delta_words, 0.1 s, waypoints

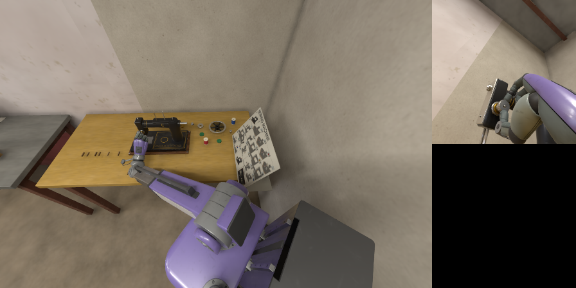R -459 721 637, -7 14 99, 23 -96 16, 1, tips 14 32 104, 18 63 104, 7 33 70, -8 28 64, -17 31 56. Base. Head -55 52. Camera 1669, 0 79 62, 100 0 0

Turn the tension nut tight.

R left 2 down 1 away 1 tipnear 1 cw 1 tipleft 31 close 1t505510495i502491495m500500500r500500499l500500501 B500500500 E502500
